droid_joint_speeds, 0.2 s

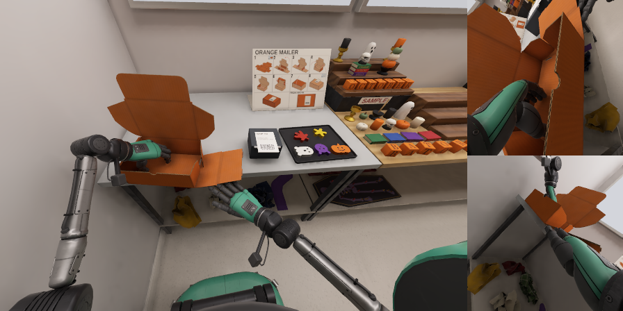R joints -16 29 -24 120 37 -15 -32, 388 -48 740, 50 30 -82, 56 61 56, 28, tips 56 104 74, 27 143 97, 5 152 104, -18 145 97, -40 123 85. L joints 24 15 -1 101 40 -83 -60, 547 205 818, 26 12 -96, -46 89 -1, 61, tips 13 -10 124, 19 -86 125, 4 -86 126, -12 -88 122, -27 -90 109. Torso joints 230. Base. Head -9 40. Camera 141 -14 1280, 66 -12 -74, -15 -99 2

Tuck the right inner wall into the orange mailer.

[0.54, 0.29, 0.00, 0.14, 0.33, -0.61, -0.01, 0.69, 0.000, 0.000, 0.000, 0.000, 0.000, 0.000, 0.000, 0.000, 0.000, 0.000, 0.000, 0.000, 0.000, 0.000, 0.000, 0.01, 0.00, 0.00, 0.01, 0.00, -0.01, 0.01, 0.34, 0.000, 0.000, 0.000, 0.000, 0.000, 0.000, 0.000, 0.000, 0.000, 0.000, 0.000, 0.000, 0.000, 0.000, 0.000, -0.005, 0.000, 0.000, 0.00, 0.00, 0.00]
